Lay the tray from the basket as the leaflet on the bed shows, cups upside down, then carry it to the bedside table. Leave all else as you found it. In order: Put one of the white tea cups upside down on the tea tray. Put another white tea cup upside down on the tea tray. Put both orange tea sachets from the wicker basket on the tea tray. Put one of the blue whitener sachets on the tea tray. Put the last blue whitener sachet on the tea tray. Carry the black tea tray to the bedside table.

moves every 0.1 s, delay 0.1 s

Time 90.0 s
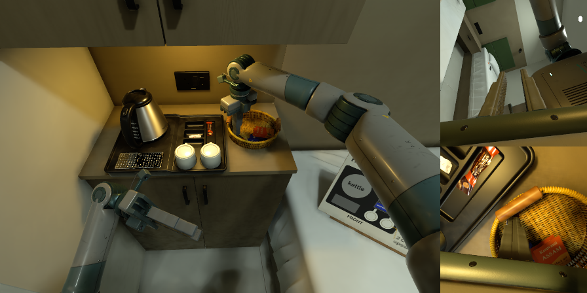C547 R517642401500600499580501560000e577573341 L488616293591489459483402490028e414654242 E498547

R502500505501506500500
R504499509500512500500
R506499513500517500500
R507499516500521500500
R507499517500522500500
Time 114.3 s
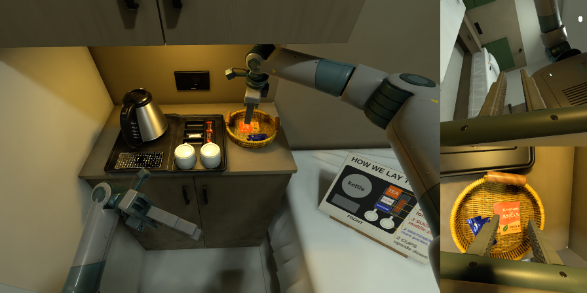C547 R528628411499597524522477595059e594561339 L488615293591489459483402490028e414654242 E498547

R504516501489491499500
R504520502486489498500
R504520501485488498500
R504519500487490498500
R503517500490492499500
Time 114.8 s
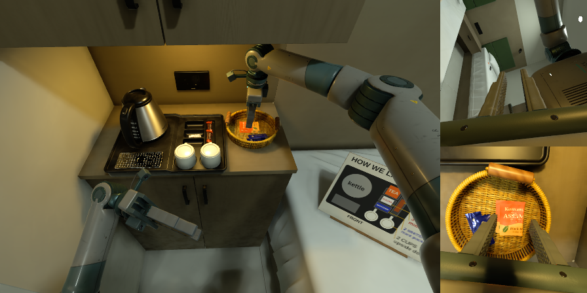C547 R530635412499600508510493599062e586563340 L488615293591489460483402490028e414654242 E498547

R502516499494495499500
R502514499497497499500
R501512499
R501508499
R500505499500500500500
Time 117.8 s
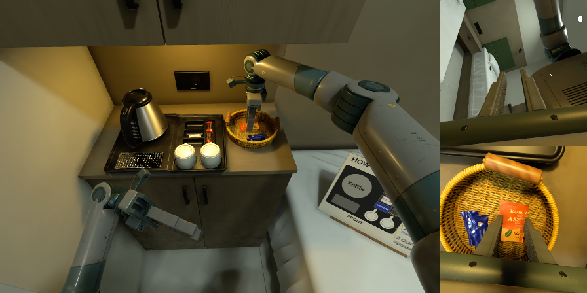C547 R531642412500600500504500600040e578566342 L488615293591489459483402490028e414654242 E498547

hold
hold
hold
hold
hold
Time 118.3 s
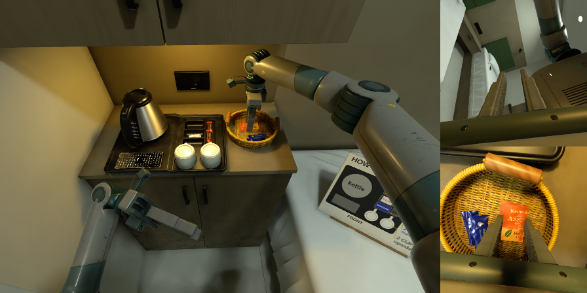C547 R531642412500600500504500600040e578566342 L488615293591489459483402490028e414654242 E498547

hold
hold
hold
hold
hold
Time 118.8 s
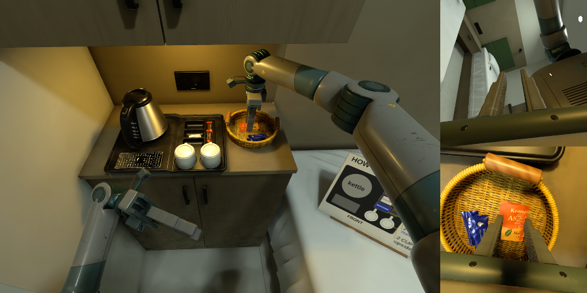C547 R531642412500600500504500600040e578566342 L488615293591489459483402490028e414654242 E498547

hold
hold
hold
hold
R501495498
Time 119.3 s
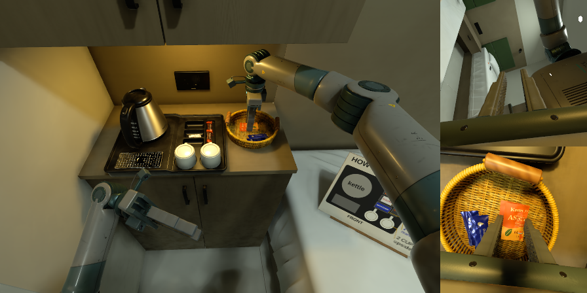C547 R531642412500600500504500600040e578566342 L488615293591489459483402490028e414654242 E498547

R501490498
R500485499502501500500
R499483498504503501500
R498482498507506501500
R497480498510509502500
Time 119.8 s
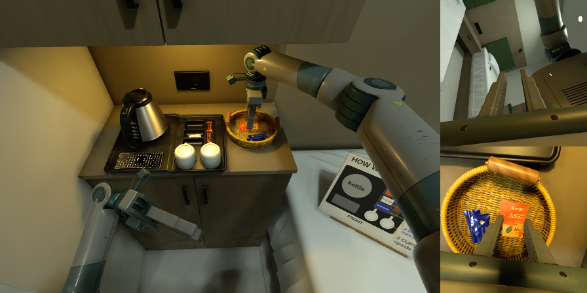C547 R530638412500600502505498600040e580565342 L488615293591489459483402490028e414654242 E498547

R496479497513511502500
R496478497514512502500
R496479496513511502500
R497482497510509502500
R498487498507506502500
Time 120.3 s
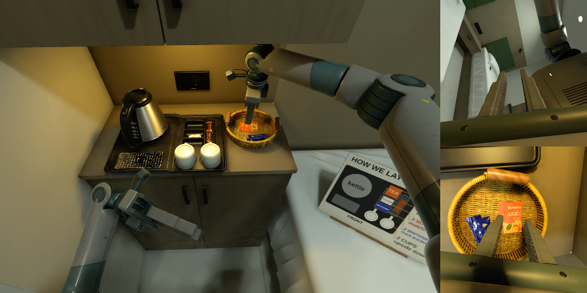C547 R529630411499598519520481596040e590562340 L488615293591489459483402490028e414654242 E498547

hold
R499496499
R500498499501501500500
hold
hold
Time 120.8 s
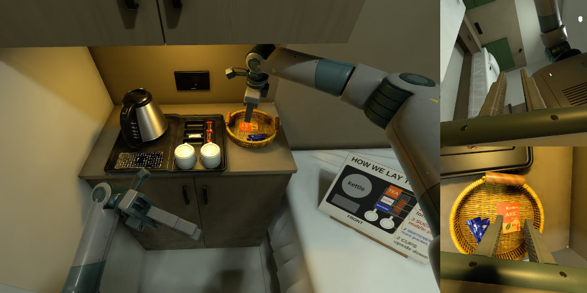C547 R528628411499597524524477594040e594561339 L488615293591489459483402490028e414654242 E498547

hold
R501500499499504500500
R501501499498508501500
R501503499498514502500
R501504500497519502500
R501505500497523502500
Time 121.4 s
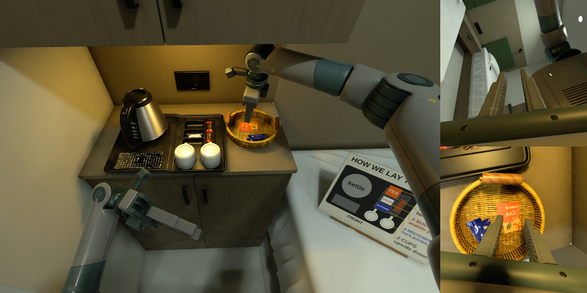C547 R529628411500597523531478592040e593561339 L488615293591489459483402490028e414654242 E498547

R501505500496524503500
R502506499496525503500
R502505499496525503540
R502506499496525503540
R501505499497525502527
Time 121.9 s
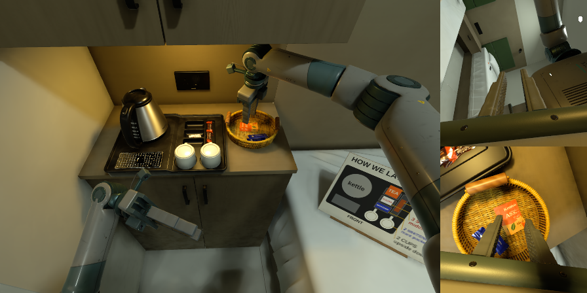C547 R529631411503599517563485576073e588563340 L488615293591489459483402490028e414654242 E498547

R501506500497525502500
R502505500497525502500
R502505500496525503500
R501505499496524503500
R501505499496524503500
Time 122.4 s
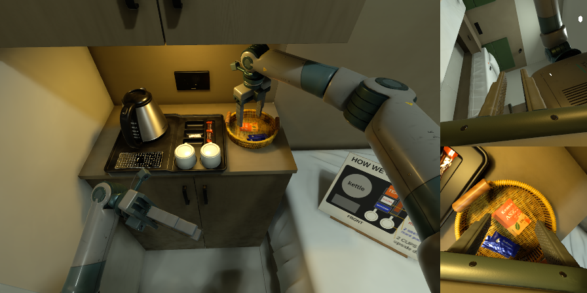C547 R530634412504599511584491553085e584564341 L488615293591489459483402490028e414654242 E498547

R501505499496525503500
R501505499497525503500
R501506500497525503500
R501505500497524503500
R501505500497522502500
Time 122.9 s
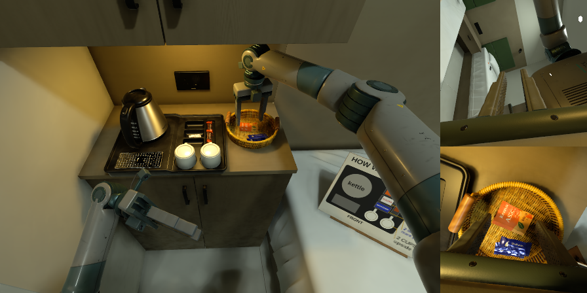C547 R530636412502600504597497522085e581566341 L488615293591489459483402490028e414654242 E498547

R500504499497519502500
R500504499498515501500
R500507499498510501500
R501510499499506501500
R500513499
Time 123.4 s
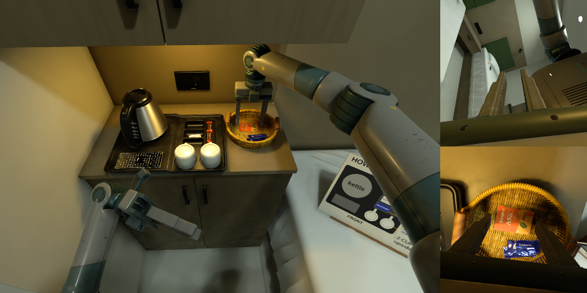C547 R530638412500600500600500497085e578568342 L488615293591489459483402490028e414654242 E498547

R501513499
hold
hold
hold
R500499498500500500477
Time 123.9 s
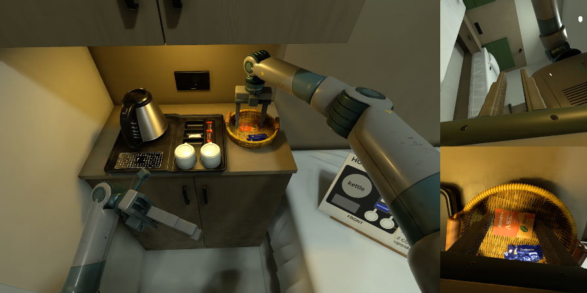C547 R530643412500600499600500494085e577570341 L488615293591489459483402490028e414654242 E498547

hold
hold
R500499499
R500498499
R500493499501500500500
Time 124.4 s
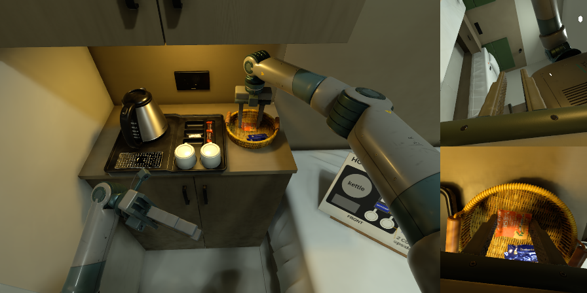C547 R530643412500600499600500494062e577570341 L488615293591489459483402490028e414654242 E498547

R500487499
R501483498504499500500
R500482498507499500500
R500481497512498500500
R499479496516498500500
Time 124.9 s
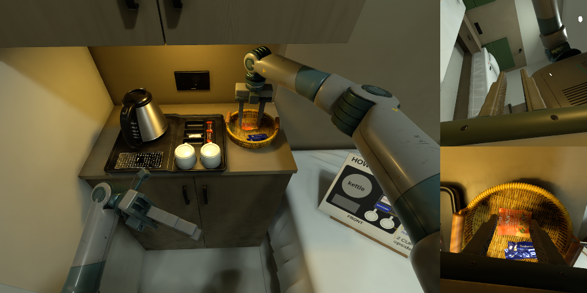C547 R530639412500600503600500495062e581568341 L488615293591489459483402490028e414654242 E498547

R499477495518498500500
R498476495519497501500
R498478495516498501500
R499483496512498501500
R499489497507499500500
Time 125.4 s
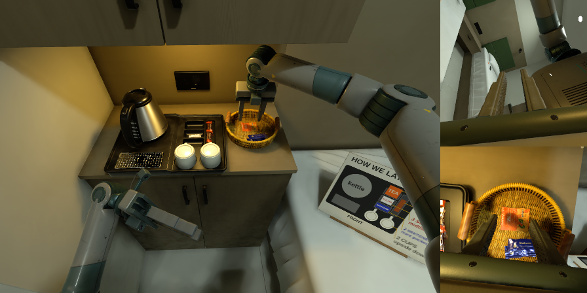C547 R530630411499596528600502498062e596566337 L488615293591489459483402490028e414654242 E498547

hold
hold
hold
hold
R501503499496499500497
R502509500491498500500
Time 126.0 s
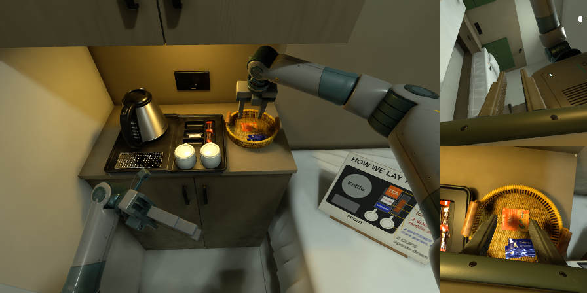C547 R529628411499595532600501499062e597566337 L488615293591489459483402490028e414654242 E498547

R503516502485497499497
R503520502481497499500
R502520502480497499497
R502518501482497499500
R502517500487498499497
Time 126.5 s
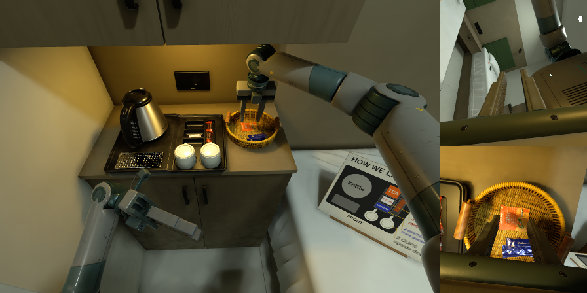C547 R530634412499599513600501502052e588567339 L488615293591489460483402490028e414654242 E498547

R501516499492498499500
R501515498496499500497
R501513499
R501509499500500500497
hold
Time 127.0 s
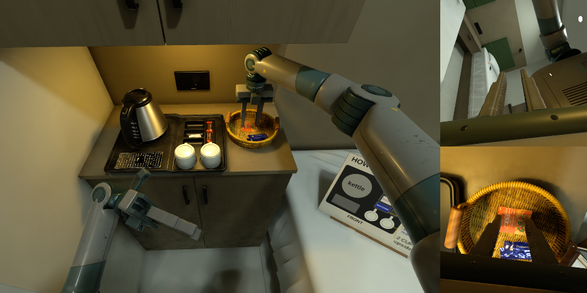C547 R531641412499600500600501505046e579569341 L488615293591489459483402490028e414654242 E498547

R500502499500500500497
R500501499500500500500
R500501499500500500497
hold
R500501498500500500497
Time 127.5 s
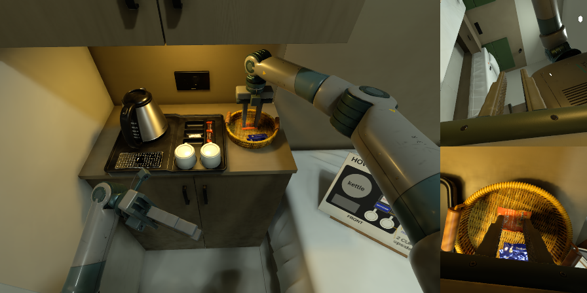C547 R531642412500600500600500505038e579569341 L488615293591489459483402490028e414654242 E498547

hold
R500500498500500500497
hold
R500500499500500500497
hold
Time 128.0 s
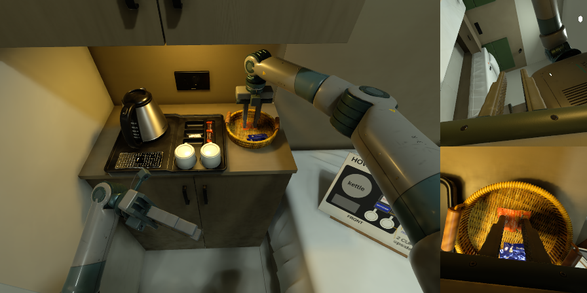C547 R531642412500600500600500505029e579569341 L488615293591489459483402490028e414654242 E498547

R500500499500500500497
hold
R500501499500500500497
hold
R500501498500500500497
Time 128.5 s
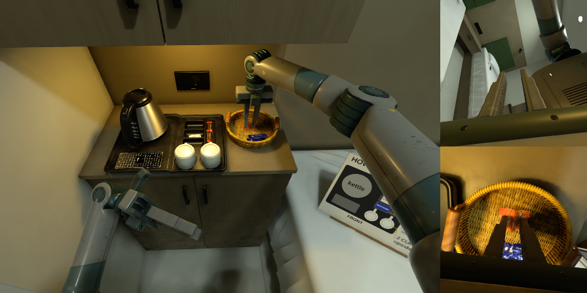C547 R531642412500600500600500505024e579569341 L488615293591489459483402490028e414654242 E498547

hold
R500501498501500500497
hold
R500501499500500500497
hold
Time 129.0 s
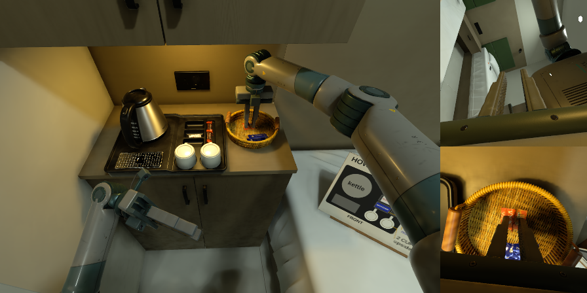C547 R531642412500600501600500505016e579569341 L488615293591489459483402490028e414654242 E498547

R500501499500500500497
hold
R501500498500500500497
hold
R501500499500500500497
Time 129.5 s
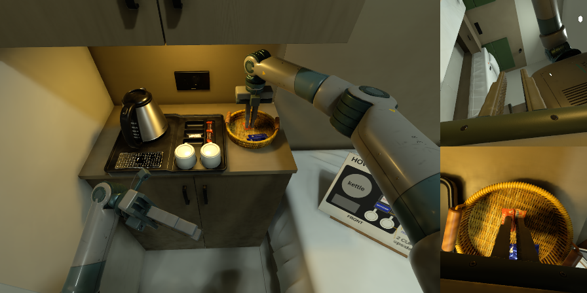C547 R531642412500600500600500505010e579569341 L488615293591489459483402490028e414654242 E498547

R500501499
R500501499500500500497
hold
R500500498
R501495498
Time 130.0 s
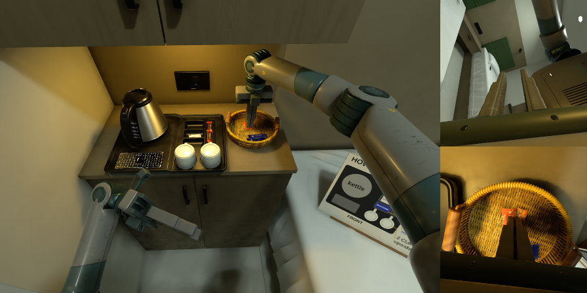C547 R531642412500600500600500505002e579569341 L488615293591489459483402490028e414654242 E498547

R500488499501500500500
R500484499504500500506
R499481499508500501500
R499479498513500501500
R498476498517501501500
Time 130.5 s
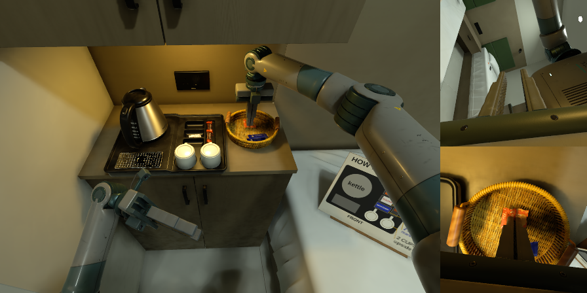C547 R531637412500600505600500505002e585567340 L488615293591489459483402490028e414654242 E498547

R497474497519501501500
R496474497519501501500
R496477497516500501500
R497482498513500501500
R498489498508500501500
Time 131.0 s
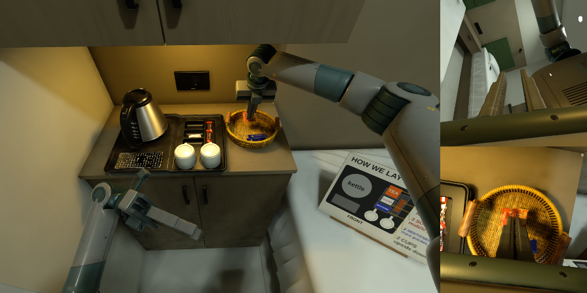C547 R529629412499596528600500504002e595565338 L488615293591489459483402490028e414654242 E498547

hold
hold
hold
hold
hold
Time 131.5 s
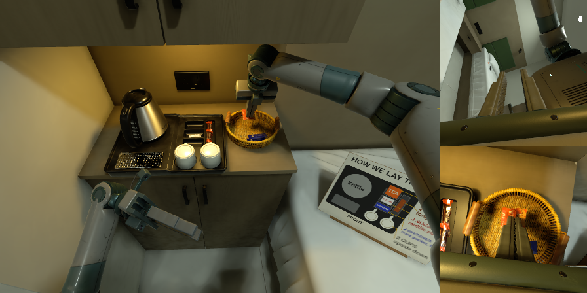C547 R529626411498594534600500504002e598565337 L488615293591489459483402490028e414654242 E498547

hold
hold
R498498499
R489494499501500500500
R477489500503500500500
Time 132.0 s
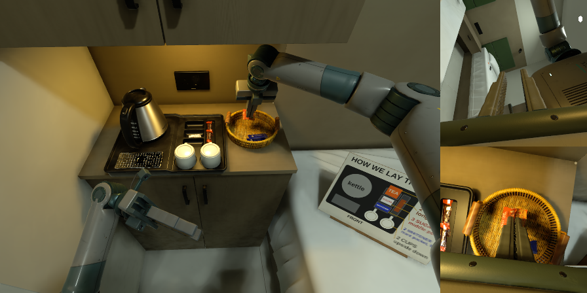C547 R529626411498594534600500504002e598565337 L488615293591489459483402490028e414654242 E498547

R461484500505500500500
R448482500506500500500
R438486500508500500500
R433493500508500500500
R430504500508500500500
